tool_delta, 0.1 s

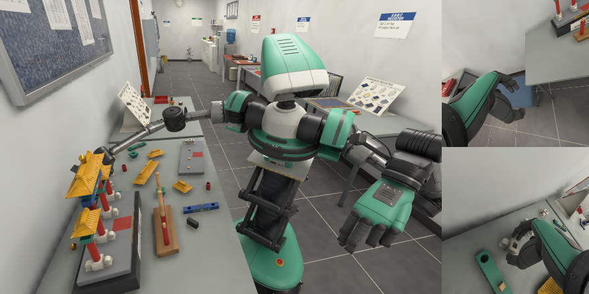R -516 648 762, 0 100 0, -65 0 76, 41, tips 15 20 124, 24 76 125, 6 76 125, -10 40 65, -21 39 59. L 294 377 294, 0 100 0, 79 0 62, 46, tips 15 -16 124, 24 -77 126, 6 -78 125, -10 -40 66, -21 -39 59. Base. Camera 672, 2 50 87, 100 -3 0

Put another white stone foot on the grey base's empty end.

R500500502500500500493t500502499i500497499m500497500r499500501l500500500 L500500500500500500501t500500500i500500500r500500500l500500499 B500500500
